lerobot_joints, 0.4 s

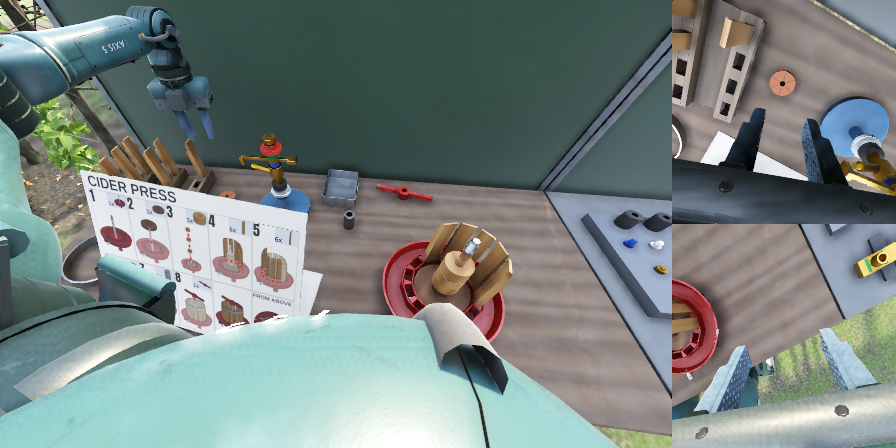R joints 136 93 -108 127 -83 102 34, 338 -391 312, 27 0 -96, 0 -100 0, 66. L joints 104 63 -108 59 -82 89 -157, 498 550 210, 0 1 -100, 47 -88 -1, 36. Torso joints 392. Base. Head 22 50. Camera 100 28 535, 59 24 -77, 37 -93 0
{"right_j1.pos": 136.4, "right_j2.pos": 93.4, "right_j3.pos": -107.6, "right_j4.pos": 126.6, "right_j5.pos": -83.4, "right_j6.pos": 101.7, "right_j7.pos": 34.3, "right_grip.pos": 60, "left_j1.pos": 104.4, "left_j2.pos": 63.4, "left_j3.pos": -108.0, "left_j4.pos": 58.7, "left_j5.pos": -82.5, "left_j6.pos": 89.1, "left_j7.pos": -157.5, "left_grip.pos": 33, "t1.pos": 392.5, "forward.pos": 0.0, "left.pos": 0.0, "turn_left.pos": 0.0, "pan.pos": 21.7, "tilt.pos": 50.4}

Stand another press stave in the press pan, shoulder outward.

{"right_j1.pos": 136.4, "right_j2.pos": 93.4, "right_j3.pos": -107.6, "right_j4.pos": 126.7, "right_j5.pos": -83.4, "right_j6.pos": 101.7, "right_j7.pos": 34.3, "right_grip.pos": 60, "left_j1.pos": 104.4, "left_j2.pos": 63.5, "left_j3.pos": -108.0, "left_j4.pos": 58.8, "left_j5.pos": -82.5, "left_j6.pos": 89.1, "left_j7.pos": -157.5, "left_grip.pos": 33, "t1.pos": 392.5, "forward.pos": -6.6, "left.pos": 13.7, "turn_left.pos": -0.5, "pan.pos": 21.7, "tilt.pos": 50.3}
